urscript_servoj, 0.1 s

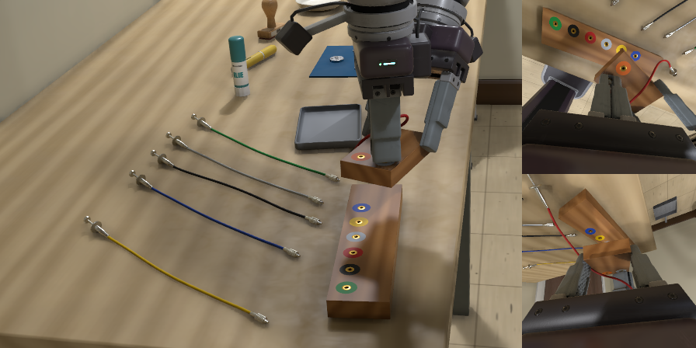R joints 16 55 30 85 -108 -40 15, 447 -159 102, 11 61 -79, -99 17 -1, 59. L joints -36 56 25 66 0 33 -120, 443 -92 118, 0 0 -100, 41 -91 0, 6. Torso joints 847. Camera 189 667 489, 42 -79 -44, -90 -42 -10
servoj([0.2834, 0.9656, 0.5177, 1.4784, -1.8833, -0.7024, 0.2597]) # right
rq_move(94) # right
servoj([-0.6326, 0.9783, 0.4332, 1.1493, 0.0014, 0.5743, -2.0892]) # left
rq_move(239) # left
set_torso([0.847])

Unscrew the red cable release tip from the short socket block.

servoj([0.2849, 0.9645, 0.5182, 1.4790, -1.8835, -0.7030, 0.2576]) # right
rq_move(130) # right
servoj([-0.6332, 0.9790, 0.4335, 1.1470, -0.0019, 0.5769, -1.6323]) # left
rq_move(254) # left
